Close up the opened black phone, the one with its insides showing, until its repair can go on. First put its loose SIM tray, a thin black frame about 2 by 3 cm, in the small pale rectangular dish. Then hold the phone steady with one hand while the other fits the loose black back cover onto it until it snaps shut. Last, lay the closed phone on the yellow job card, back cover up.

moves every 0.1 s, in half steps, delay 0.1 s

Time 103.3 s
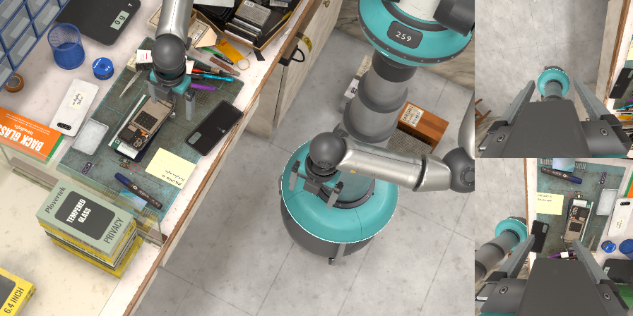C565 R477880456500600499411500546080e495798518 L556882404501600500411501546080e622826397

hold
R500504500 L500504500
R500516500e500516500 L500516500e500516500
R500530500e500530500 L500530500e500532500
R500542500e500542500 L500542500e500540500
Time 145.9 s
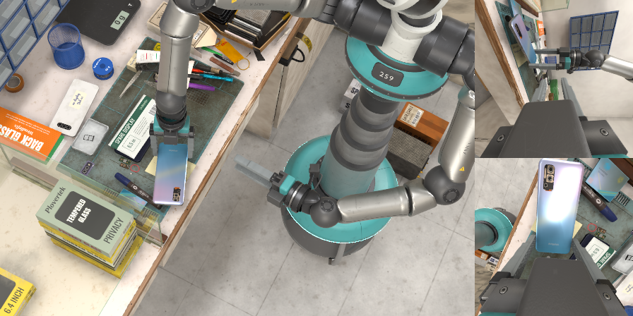C565 R477919448499599489400499505074e490798480 L515892429417511555491401506030e629877411

R509524533
R504520520
R502516508
R500512500
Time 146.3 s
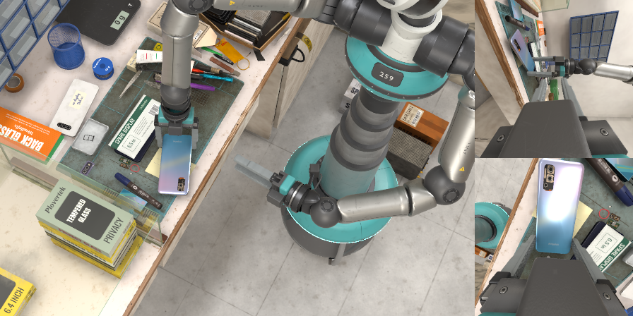C565 R479923454499599489400499504074e490800480 L515892429417511555491401506030e629877411

R500508500
hold
hold
hold
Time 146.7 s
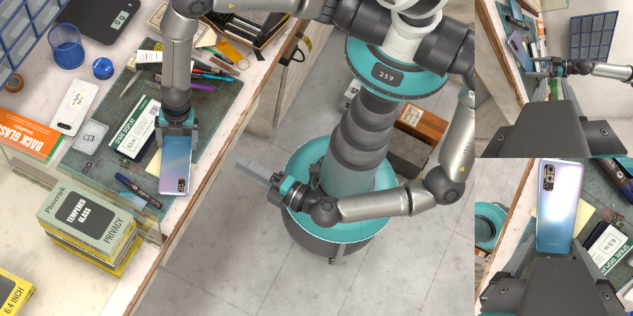C565 R479925454499599489400499504074e490802479 L515892429417511555491401506030e629877411

R500500500500500500510
hold
hold
hold
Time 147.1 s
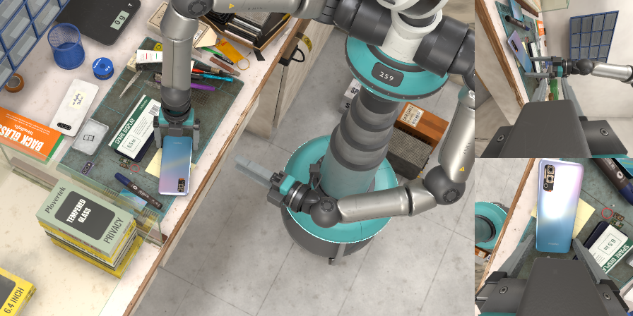C565 R479925454499599489400499504080e490802479 L515892429417511555491401506030e629877411

hold
R500492500
R500480502
R500466502
R500454502
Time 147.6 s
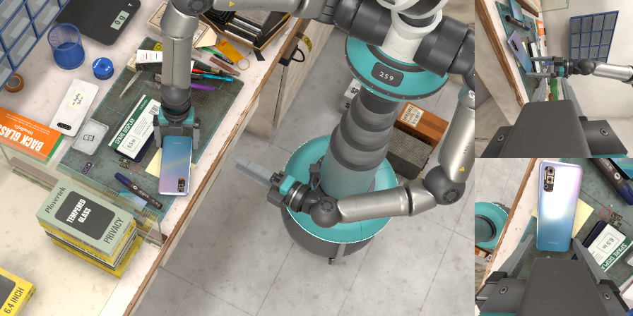C565 R479922454499599489400499504080e490798481 L515892429417511555491401506030e629877411

R500442502e510454531
R500432500e515448534
R502424498e518448539
R502422498e520450541
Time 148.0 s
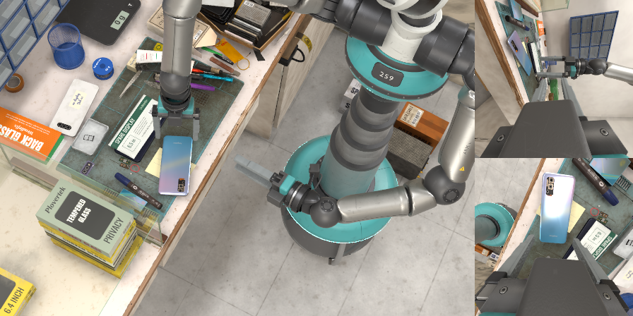C565 R479910454499599489400499504080e492790487 L515892429417511555491401506030e629877411

R500434498e521456533
R500454498e515472522
R500476500e507488513
Re503498504
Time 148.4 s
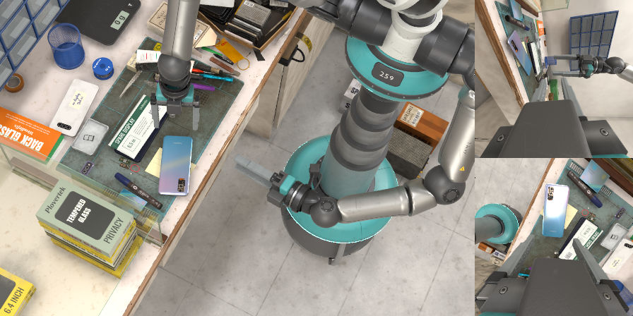C565 R479895454499599489400499504080e497780494 L515892429417511555491401506030e629877411

hold
hold
hold
hold
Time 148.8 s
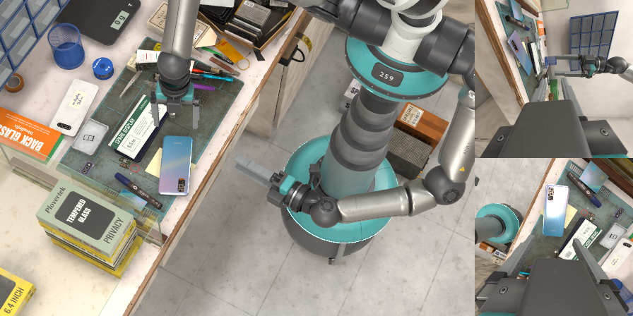C565 R479895454499599489400499504080e497780494 L515892429417511555491401506030e629877410

hold
hold
hold
hold
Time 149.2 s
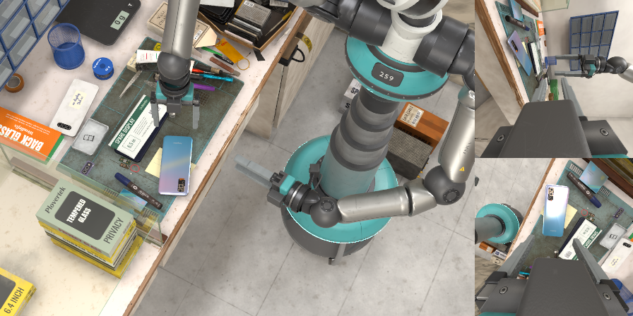C565 R479895454499599489400499504080e497780494 L515892429417511555491401506030e630877410

hold
hold
hold
hold
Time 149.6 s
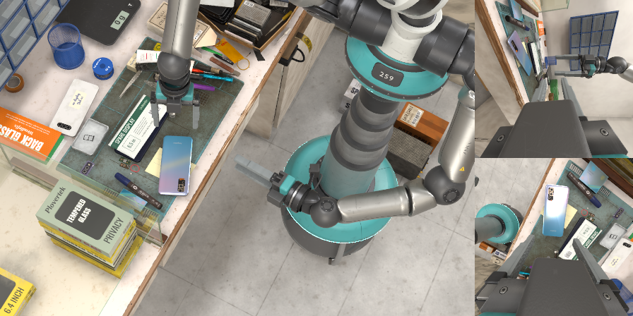C565 R479895454499599489400499504080e497780494 L515892429417511555491401506030e630877410

done
